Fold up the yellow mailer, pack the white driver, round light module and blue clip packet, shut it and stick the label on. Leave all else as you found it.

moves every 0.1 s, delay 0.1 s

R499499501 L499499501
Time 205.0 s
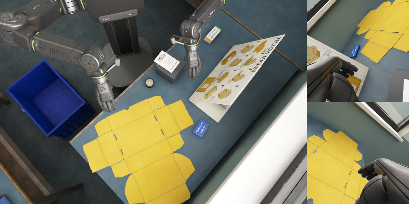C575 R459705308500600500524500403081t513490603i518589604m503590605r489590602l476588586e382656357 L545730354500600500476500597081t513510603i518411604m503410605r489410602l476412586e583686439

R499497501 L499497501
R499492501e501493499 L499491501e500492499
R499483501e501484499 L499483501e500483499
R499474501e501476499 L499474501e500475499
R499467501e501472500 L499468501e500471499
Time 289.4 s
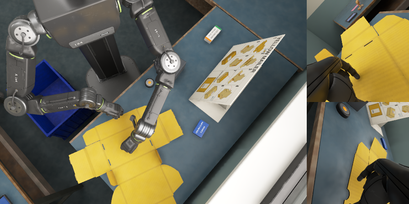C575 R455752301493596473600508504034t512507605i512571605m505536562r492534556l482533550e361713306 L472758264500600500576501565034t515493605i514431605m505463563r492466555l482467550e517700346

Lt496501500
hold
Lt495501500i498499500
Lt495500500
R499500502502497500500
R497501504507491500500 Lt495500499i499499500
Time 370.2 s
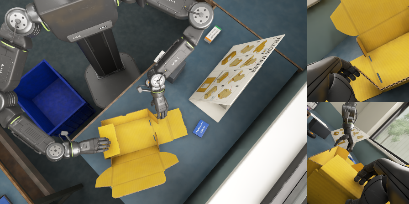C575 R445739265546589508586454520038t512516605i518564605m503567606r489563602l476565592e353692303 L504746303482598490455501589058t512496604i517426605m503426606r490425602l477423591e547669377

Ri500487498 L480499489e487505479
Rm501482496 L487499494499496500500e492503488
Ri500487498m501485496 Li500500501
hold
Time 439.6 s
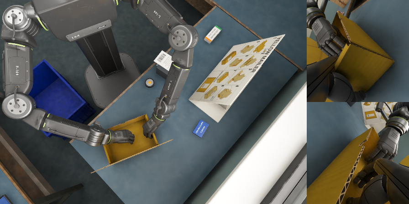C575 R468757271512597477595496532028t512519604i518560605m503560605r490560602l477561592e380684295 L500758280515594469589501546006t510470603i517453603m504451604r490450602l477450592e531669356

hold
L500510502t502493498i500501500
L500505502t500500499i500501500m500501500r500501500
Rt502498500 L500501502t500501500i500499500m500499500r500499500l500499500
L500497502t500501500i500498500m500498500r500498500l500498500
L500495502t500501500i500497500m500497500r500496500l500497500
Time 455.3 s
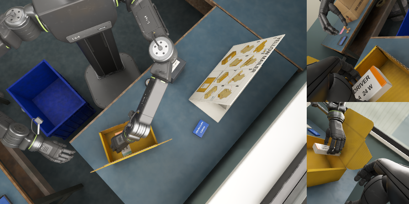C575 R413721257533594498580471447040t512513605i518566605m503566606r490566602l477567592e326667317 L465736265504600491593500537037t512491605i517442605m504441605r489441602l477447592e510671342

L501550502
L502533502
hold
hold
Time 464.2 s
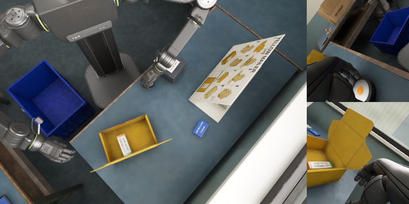C575 R413721257533595498580471447040t512513605i518566605m503566606r490566602l477567592e326667317 L497758346504599491590500543045t513492605i518434606m503433605r489440603l477439592e555674408

L500496501t501481497i500514497m500507499r500503499l500502500
L499477500
L497454497
L495438492t502480497r500501500
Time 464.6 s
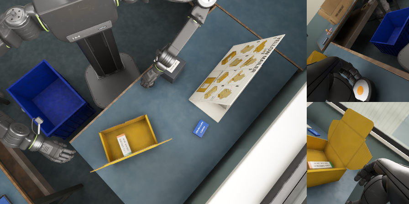C575 R413721257533595498580471447040t512513605i518566605m503566606r490566602l477567592e326667317 L497754346504599491590500543044t513492605i518435605m503434605r489442602l477440592e555673409

L493435485500501500500
L489447470500502500500e501481477
L486461454e497483453
L483478441500502500500e493487436
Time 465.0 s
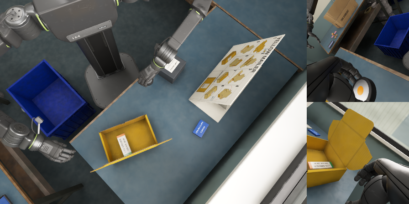C575 R413721258533595497580471447040t512513605i518566605m503566606r490566602l477567592e326667317 L495734340505599491591500542044t513492605i518435605m503435605r489443602l477440592e555667411

L483489435500502500500e487493431
L482495433500502500500
L482497433499502500500
L481497433499502501500
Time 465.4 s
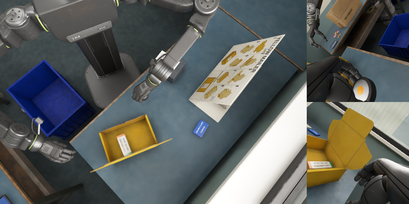C575 R413721257533595498580471447040t512513605i518566605m503566606r490566602l477567592e326666317 L489730318505600492592499540044t513492605i518435605m503434605r489443602l477440592e552664389

L482499433
L483504433499502500500
L484513437
L487531451
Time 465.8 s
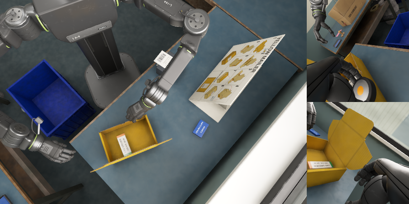C575 R413721257533595498580471447040t512513605i518566605m503566606r490566602l477567592e326666317 L483731295504600492593500538044t513492605i518435605m503434605r489443602l477440592e542666369

L491547468498501500500
L496554484
L499553495
L501545500
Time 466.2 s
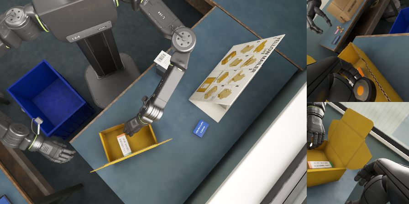C575 R413721257533594498580471447040t512513605i518566605m503566606r490566602l477567592e326666317 L479745284503600492593500537044t513492605i518435605m503434605r489443602l477440592e531676357

L501536502
L501522502
hold
hold
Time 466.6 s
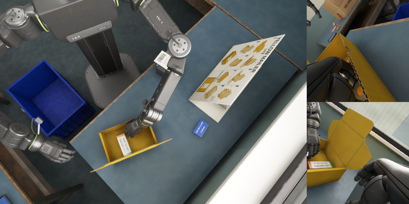C575 R413721257533594498580471447040t512513605i518566605m503566606r490566602l477567592e326666317 L479756283503600491593500537044t513492605i518435605m503434605r489443602l477440592e528684357

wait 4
L501499501
hold
hold
hold
Lt501490499i499507499m501503499r500501500
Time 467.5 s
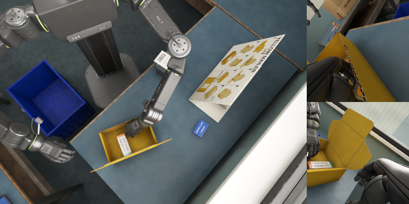C575 R413721257533594498580471447040t512513605i518566605m503566606r490566602l477567592e326666317 L480757283504599491593500537044t513492605i518435605m503434605r489443602l477440592e528685357

Lt499500500i500501500m500501500r500501500
Lt500501500i500499500m500499500r500499500l500499500
Lt500501500i500498500m500498500r500497500l500498500
Lt500501500i500497500m500497500r500496500l500497500
Lt500502500i500497500m500497500r500496500l500496500
Lt500507500i500491500m500491500r500487500l500487500
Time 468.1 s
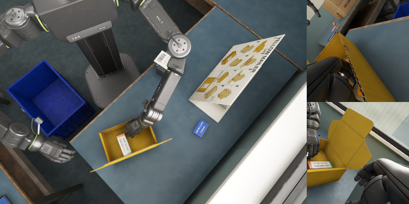C575 R413721257533594498580471447040t512513605i518566605m503566606r490566602l477567592e326666317 L480757283504599491593500537049t513494604i518433605m503432605r489441602l477439592e528685357

Lt500511500i500486500m500487500r500480501l500482498
Lt500514499i500483500m500483500r500478501l500482496
Lt500509499r500485500l500489496
Li500494499r500491499l499493496
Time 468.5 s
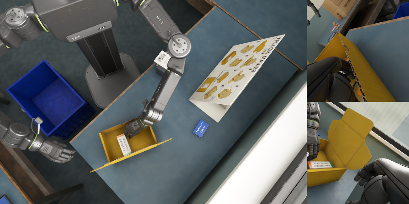C575 R413721257533594498580471447040t512513605i518566605m503566606r490566602l477567592e326666317 L480757283504599491593500537073t513505605i518419606m503419605r489421603l477421590e528685357

hold
hold
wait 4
Lm500499500
L500487502
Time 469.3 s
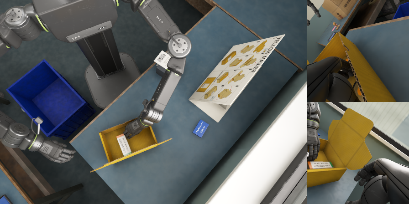C575 R413721257533594498580471447040t512513605i518566605m503566606r490566602l477567592e326666317 L480757283504599491593500537081t513509604i518413605m503413605r489412602l477416588e528685357

L500466502
L501446502
L501435503
L508438510500497500500
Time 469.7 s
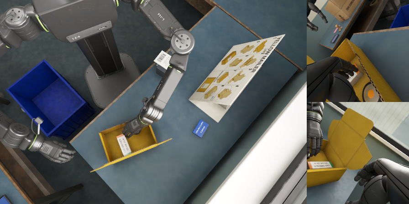C575 R413721257533594498580471447040t512513605i518566605m503566606r490566602l477567592e326666317 L480745284504599490593500537081t513509604i518413605m503412605r489412602l477416588e530679357

L518447522500494500500
L530462535501491500500
L538477545501489501500
L543489550501488501500
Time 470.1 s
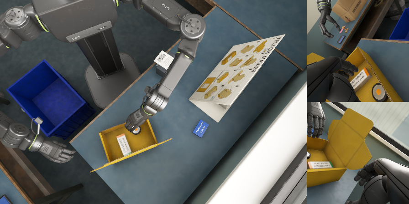C575 R413721257533594498580471447040t512513605i518566605m503566606r490566602l477567592e326666317 L486729291505599490590500543081t513509604i518413605m503412605r489412602l477416588e539667364

Re501500498 L545495553500487501500e531488559
L545497553501487500500
L544497553501487500500
L544497553501487500500
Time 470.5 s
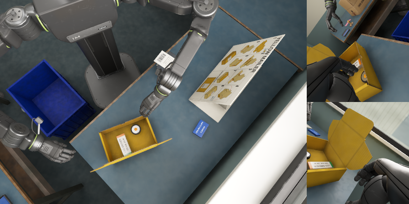C575 R413721257533594498580471447040t512513605i518566605m503566606r490566602l477567592e326666317 L501727308506599491583500556081t513509604i518413605m503412605r489412602l477416588e550662384

L545497553501487500500
L534494536498490503500
L516488507492494508500
L499482480486498512500
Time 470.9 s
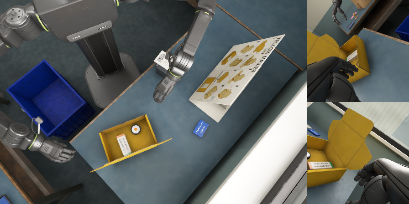C575 R413721258533594498580471447040t512513605i518566605m503566606r490566602l477567592e326666317 L514725322505599490574503567081t513509604i518413605m503412605r489412602l477416588e555663406

L491477464482499514500
L490475460481498514500
L493472460480497514500
L496471461479495514500
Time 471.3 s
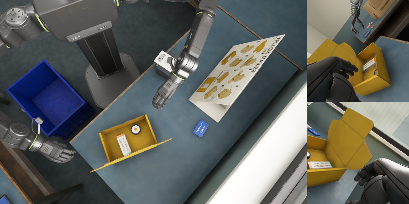C575 R413721257533595498580471447040t512513605i518566605m503566606r490566602l477567592e326666316 L511717310490595471571527565081t513509604i518413605m503412605r489412602l477416588e555665406

L500469461479494514500
L504469461479492513500
L507469461480490512500
L511469462480488512500
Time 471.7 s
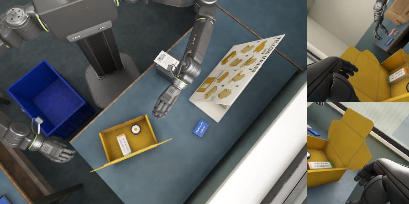C575 R413721257533595498580471447040t512513605i518566605m503566606r490566602l477567592e326666317 L511707296478584450560552561081t513509604i518413605m503412605r489412602l477416588e554670403

L515470464481487511500
L520471466482485511500
L524473467483484510500
L528475469485482510500
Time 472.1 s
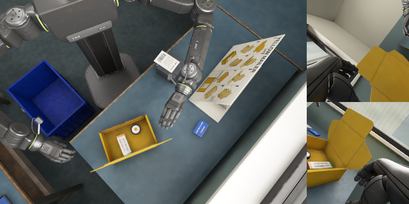C575 R413721257533595498580471447040t512513605i518566605m503566606r490566602l477567592e326666317 L516696283477568430543571555081t513509604i518413605m503412605r489412602l477416588e553678399

L531478471486481510500
L533481474488479510500
L536485476489478509500
L538488479492477509500
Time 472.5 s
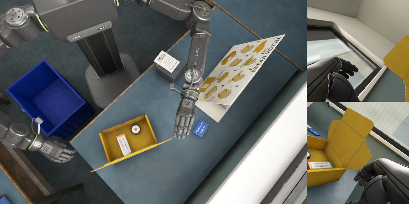C575 R413721257533595498580471447040t512513605i518566605m503566606r490566602l477567592e326666317 L526689272487555417523583551081t513509604i518413605m503412605r489412602l477416588e550687394

L540493481494477509500
L540497484496476509500
L540502486497476508500
L540506489499476508500
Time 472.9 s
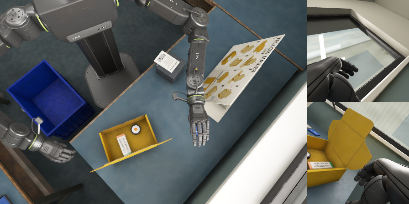C575 R413721257533595498580471447040t512513605i518566605m503566606r490566602l477567592e326666317 L540686265504548413500587549081t513509604i518413605m503412605r489412602l477416588e547691390

L540511492502476508500
L539515495504477509500e497494486
L537519497506477509500
L534523500508478509500
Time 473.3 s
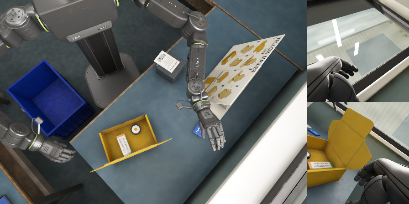C575 R413721257533595498580471447040t512513605i518566605m503566606r490566602l477567592e326666317 L554690262521552417479585548081t513509604i518413605m503412605r489412602l477416588e546691385

L531527502510478509500
L528530505512480510500
L525533507513481510500
L521535509515482510500
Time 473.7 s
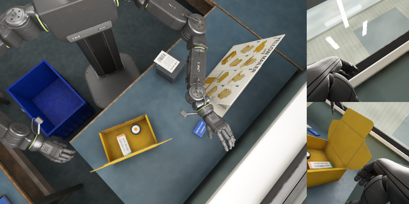C575 R413721257533595498580471447040t512513605i518566605m503566606r490566602l477567592e326666317 L565700263533563430458576549081t513509604i518413605m503412605r489412602l477416588e544690381

L516537511516483510500
L512538513517485511500e494499487
L508539514517486512500e494498487
L504539515518488512500
